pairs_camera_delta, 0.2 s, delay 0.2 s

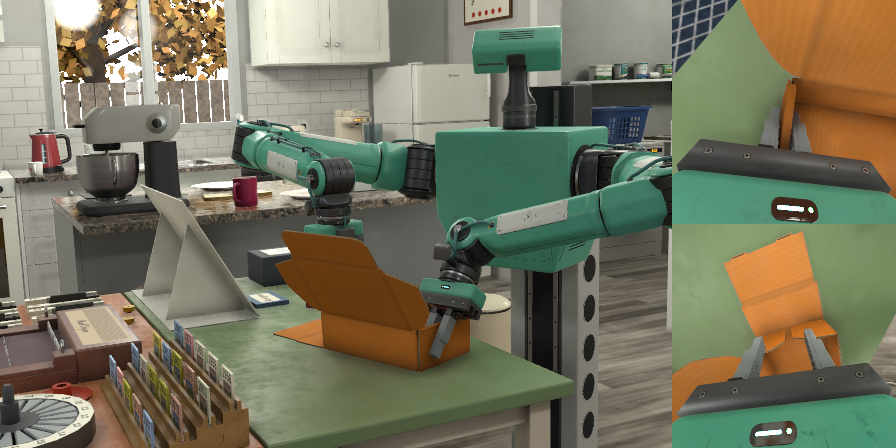R 1 117 1601, 5 99 14, 78 -12 61, 54. L 161 212 1415, -39 86 -32, -72 -7 69, 13. Base. Camera 457, -4 -99 -15

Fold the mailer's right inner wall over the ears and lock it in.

R: position x=-53 y=+22 z=+42 rotation rx=+1.9 ry=+45.9 rz=+5.4 grip=-7 | L: position x=+15 y=+1 z=-1 rotation rx=+0.0 ry=-1.8 rz=-0.3 grip=-4 | base forward=+0 left=+0 turn_left=+0.0
